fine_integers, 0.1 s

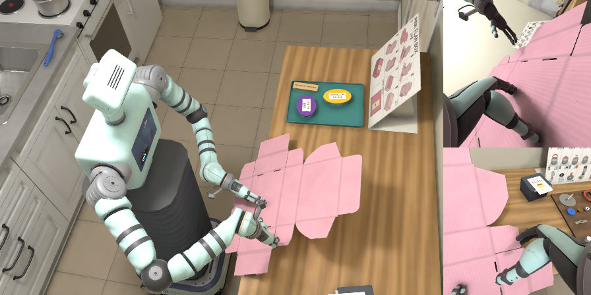R 518 -171 1011, -6 64 -76, 68 -53 -50, 72, tips 13 -3 105, 18 82 105, 3 82 105. L 431 0 875, 61 0 -79, -72 42 -56, 81, tips 12 11 103, 18 -89 104, 4 -91 105. Base. Camera 694 -820 2454, -23 54 -81, 97 21 -13
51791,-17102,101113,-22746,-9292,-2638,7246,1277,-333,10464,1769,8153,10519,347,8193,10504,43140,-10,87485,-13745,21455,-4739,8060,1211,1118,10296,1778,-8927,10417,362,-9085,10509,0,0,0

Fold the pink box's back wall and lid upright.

52673,-16509,99306,-22469,-8544,-2832,7244,1270,-335,10460,1767,8160,10515,345,8171,10505,43394,234,87046,-13731,21458,-4751,7277,1572,954,10415,1783,-8903,10426,558,-8473,10627,14,-1,0
